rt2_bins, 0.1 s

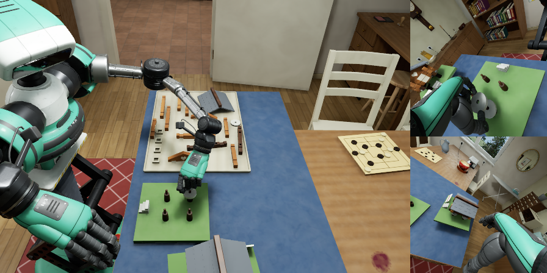R 378 -461 400, 0 0 -100, 100 0 0, 96, tips 15 -12 123, 21 106 124, 4 106 125, -13 107 122, -28 104 102. L 496 -44 97, 0 -2 -100, 36 93 -2, 25, tips 17 -20 107, 16 -73 108, 6 -45 63, -10 -43 56, -22 -42 51. Base. Camera 621 -741 915, -8 76 -64, 99 13 3

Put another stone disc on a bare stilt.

0 128 128 128 128 128 128 0 128 128 128 128 128 128 128 128 128 128 128 128 128 128 128 131 112 126 128 128 128 229 128 128 128 128 128 128 128 128 128 128 128 128 128 128 128 128 128 128
